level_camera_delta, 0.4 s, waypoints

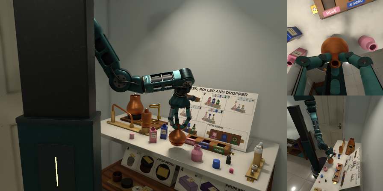R 168 324 928, 0 100 0, 8 0 -100, 18, tips 0 -17 152, 14 8 152, -15 9 152. Base. Camera 1251, 0 20 98, 100 -2 0

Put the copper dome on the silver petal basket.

R470440580500499501485t500519489i474485482m525486483 B501500500
